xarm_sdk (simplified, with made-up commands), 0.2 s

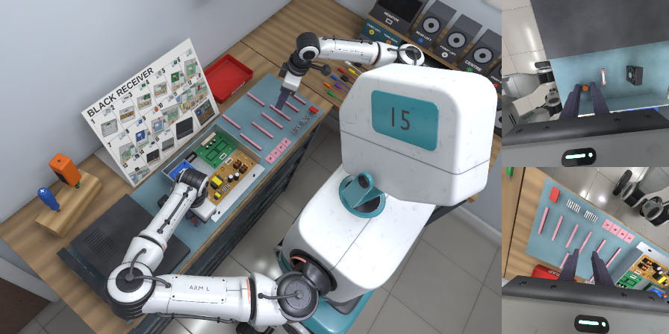R 456 -306 144, 8 4 -100, -39 92 0, 32. L 396 171 31, 0 0 -100, 100 4 0, 25. Base. Camera 108 455 1109, 23 -44 -87, -75 -65 14
right.set_servo_cartesian([456.3, -305.7, 144.3, 179.9, 5.1, -157.3])
right.set_gripper_position(211)
left.set_servo_cartesian([395.7, 171.3, 31.2, -179.9, 0.1, 92.4])
left.set_gripper_position(166)
base.move(0.0, 0.0, 0.0)

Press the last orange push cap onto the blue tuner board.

right.set_servo_cartesian([456.2, -305.8, 144.4, 179.9, 5.1, -157.3])
left.set_servo_cartesian([395.6, 171.2, 30.9, -179.9, 0.1, 92.4])
left.set_gripper_position(0)
base.move(-0.1, 0.0, 0.0)
